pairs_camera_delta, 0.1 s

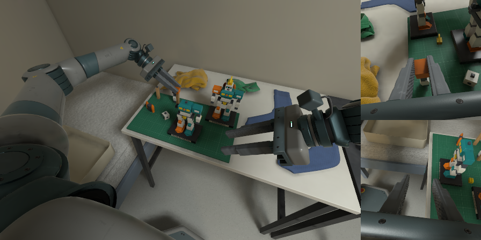R 131 59 437, -69 22 69, 39 -69 61, 47. L -18 -149 767, 76 61 23, -37 70 -61, 25. Camera 575, 0 -66 -75

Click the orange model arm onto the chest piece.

R: position x=+0 y=+0 z=+0 | L: position x=-1 y=-3 z=-4 rotation rx=+0.1 ry=+0.0 rz=+0.0 grip=-25
